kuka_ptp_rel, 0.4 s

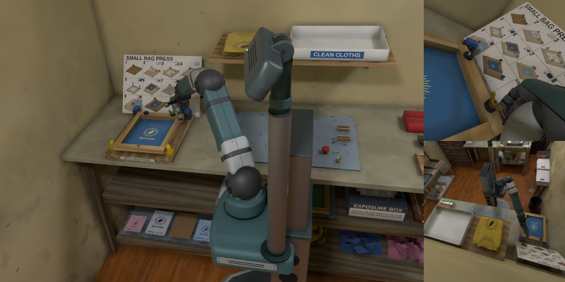R joints 55 38 85 16 1, 465 -555 74, 5 -6 -100, 57 -82 7, 52, tips 15 4 123, 11 99 122, 6 44 74. Torso joints 505. Base. Camera -105 922 1004, 22 -79 -57, -97 -22 -7

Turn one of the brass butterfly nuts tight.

PTP_REL {A1 0.89, A2 2.27, A3 -3.99, A4 1.69, A5 -0.19}
GRIP(33.4)
SET_thumb({thumb_x -1.0, thumb_y 0.3, thumb_z 0.0})
SET_index({index_x 1.7, index_y -8.7, index_z -2.2})
SET_base({forward 0.0, left 0.0, turn_left 0.08})
